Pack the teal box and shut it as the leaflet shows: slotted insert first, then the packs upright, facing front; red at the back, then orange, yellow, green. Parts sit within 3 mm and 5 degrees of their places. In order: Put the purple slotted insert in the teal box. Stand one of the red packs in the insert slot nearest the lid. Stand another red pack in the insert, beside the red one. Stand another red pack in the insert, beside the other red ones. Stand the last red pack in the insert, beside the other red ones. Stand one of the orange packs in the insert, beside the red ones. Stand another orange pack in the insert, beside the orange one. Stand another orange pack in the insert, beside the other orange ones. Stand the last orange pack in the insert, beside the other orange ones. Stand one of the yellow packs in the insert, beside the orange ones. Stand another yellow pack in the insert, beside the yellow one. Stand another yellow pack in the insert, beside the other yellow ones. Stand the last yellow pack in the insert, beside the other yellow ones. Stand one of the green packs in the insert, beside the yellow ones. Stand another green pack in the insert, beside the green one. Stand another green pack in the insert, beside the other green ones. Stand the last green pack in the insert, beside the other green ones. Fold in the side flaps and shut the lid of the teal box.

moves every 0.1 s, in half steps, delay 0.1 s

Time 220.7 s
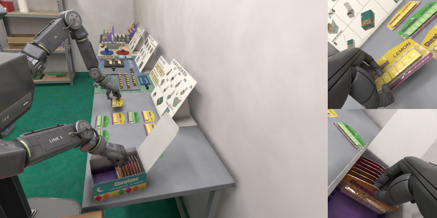C529 R467637387509599504595490530001t512532604i520545605m505547604r492536547l482535542e409571313 L433645534504600501401504486008t515477591i515449592m506464556r491466550l482467546e382535529

R498468504t501494500i500508500r500498503l500499503 L517436417504548462500
R494456513m500504500r500499505l501497504 L518450413501550458500m500499499r500499498l500499499
R488438535l500499503e510462517 L520462412495550455500
R481422560500498500500t500498500r500500502e520450534 L520468410491550451500
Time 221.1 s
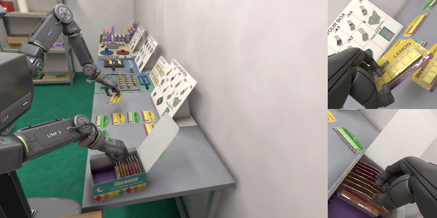C529 R466629389509599505595490530014t513526604i520553605m505553605r492534551l482533546e410567314 L438633518530596498406529518008t515477591i515449592m506463554r492465548l482465544e370532531

R474412586500496502500m500501501r500500502l500500501e530444552 L521470406488544448500
R470410601500494502500t500501500i500499500m501499501r500499504l501499504e536442571 L521472402484538446500
R468414609498492502500t500505499i500498500m500499500r500500503l501499503e537442581 L522472398478526443500
R465418613498492502500t500501500i500499500m500499500l500500502e536446591 L522474394475512441500
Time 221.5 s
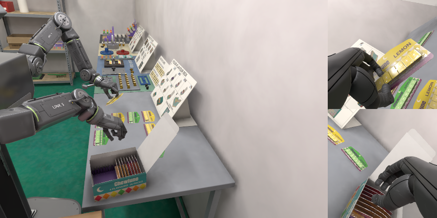C529 R462614406509600504594491533013t513527604i520553605m505553605r492534555l482532549e415556325 L443628500556581481427559535009t515477591i515449592m506463554r492465548l482465543e366545539

R463422617498492502500t500504499i499498499m500497499e531448596 L520474392475494441500
R463426617498494502500t500498501i500500501m501500500e527452600 L516476393476480441500
R465430613500494502500i500501500e519454601 L514476397480466445500
R468436605500494502500m500501500e511460596 L511478401484458448500
